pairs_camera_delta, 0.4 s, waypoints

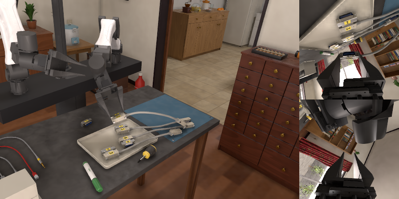R -227 -100 854, 98 17 -13, 17 -99 -1, 29. L -131 56 981, 42 87 -27, 90 -36 23, 54. Camera 617, 8 -88 -46

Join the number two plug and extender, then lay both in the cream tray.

R: grip=-1 | L: position x=-42 y=+44 z=+10 rotation rx=-1.5 ry=-6.8 rz=+11.2 grip=-10
